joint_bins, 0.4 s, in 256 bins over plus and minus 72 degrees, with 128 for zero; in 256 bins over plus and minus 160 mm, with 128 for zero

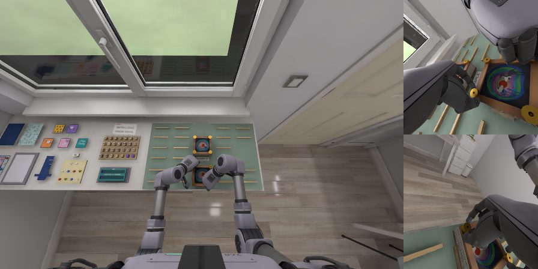R joints -8 -7 89 -160 109 46, 235 -52 76, -3 3 -100, -73 68 4, 13, tips 14 27 123, 22 65 125, 5 44 67, -12 41 59, -27 39 54. L joints -18 -6 96 -152 53 121, 338 49 75, 3 -3 -100, -73 69 -4, 11, tips 17 -28 124, 22 -64 125, 5 -45 63, -12 -43 56, -28 -40 51. Torso joints 776. Base. Head 0 69. Camera 216 0 924, 36 0 -93, 0 -100 0

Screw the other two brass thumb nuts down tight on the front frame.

128 128 128 129 128 129 21 129 131 129 128 126 129 128 128 133 128 127 132 128 128 132 128 128 128 128 128 127 16 127 124 127 128 130 128 128 128 137 129 130 136 129 130 135 128 128 128 128 128 128
